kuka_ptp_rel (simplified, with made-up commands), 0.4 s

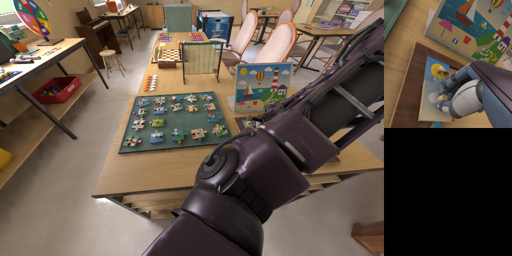R joints 39 137 -113 118 6 -22 140, 26 -582 40, 0 2 -100, 17 -99 -2, 5, tips 13 29 104, 20 47 106, 6 46 105, -8 34 51, -18 34 47. Torso joints 590. Base. Head -60 48. Camera 88 -71 510, 34 -58 -74, -87 -50 0

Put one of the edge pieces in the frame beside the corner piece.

PTP_REL {A1 0.58, A2 -1.21, A3 -0.63, A4 -0.21, A5 0.85, A6 -1.54, A7 0.59}
GRIP(0.0)
